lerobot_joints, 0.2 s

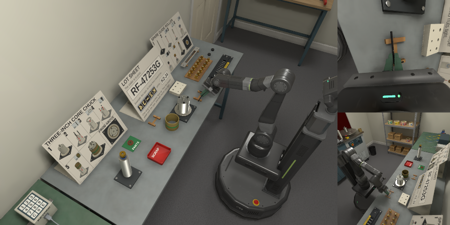R joints -1 11 95 10 46 -99, 526 -32 21, 46 13 -88, 88 4 47, 4. Torso joints 185. Base. Camera 86 1146 1293, 33 -55 -76, -86 -52 0
{"j1.pos": -0.5, "j2.pos": 11.2, "j3.pos": 95.1, "j4.pos": 10.0, "j5.pos": 46.4, "j6.pos": -98.5, "grip.pos": 4, "t1.pos": 185.4, "forward.pos": 0.0, "left.pos": 0.0, "turn_left.pos": 0.0}

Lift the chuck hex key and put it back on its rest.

{"j1.pos": -0.6, "j2.pos": 11.2, "j3.pos": 95.2, "j4.pos": 9.9, "j5.pos": 46.3, "j6.pos": -98.4, "grip.pos": 18, "t1.pos": 185.5, "forward.pos": 0.0, "left.pos": -0.1, "turn_left.pos": 0.0}
